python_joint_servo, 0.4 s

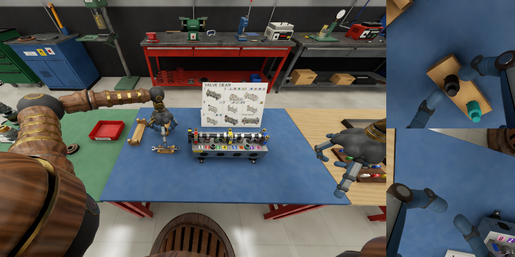R joints 94 88 -80 127 94 -99 -36, 457 -500 197, 0 0 -100, 34 94 0, 20, tips 0 -20 163, 146 0 157, 0 20 163, -146 0 157. L joints 57 88 -103 107 84 -78 -18, 647 303 24, 0 1 -100, -34 94 1, 38, tips 0 29 163, 146 0 158, 0 -29 163, -146 0 158. Torso joints 267. Base. Head 10 48. Camera 113 13 690, 65 12 -75, 18 -98 0
right.servo_j([1.638, 1.529, -1.402, 2.222, 1.638, -1.729, -0.636])
right.gripper.move(0.020)
right.move_thumb(0.000, -0.020, 0.163)
right.move_index(0.146, 0.000, 0.157)
right.move_middle(0.000, 0.020, 0.163)
right.move_ring(-0.146, 0.000, 0.157)
left.servo_j([0.987, 1.535, -1.802, 1.871, 1.457, -1.362, -0.318])
left.gripper.move(0.038)
left.move_thumb(0.000, 0.029, 0.163)
left.move_index(0.146, 0.000, 0.158)
left.move_middle(0.000, -0.029, 0.163)
left.move_ring(-0.146, 0.000, 0.158)
torso.move(0.267)
base.move(0.000, 0.000, 0.000)
head.move(0.176, 0.841)

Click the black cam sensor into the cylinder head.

right.servo_j([1.636, 1.529, -1.400, 2.225, 1.640, -1.729, -0.631])
right.gripper.move(0.021)
right.move_index(0.146, 0.000, 0.158)
right.move_ring(-0.146, 0.000, 0.158)
left.servo_j([0.989, 1.534, -1.803, 1.869, 1.457, -1.362, -0.322])
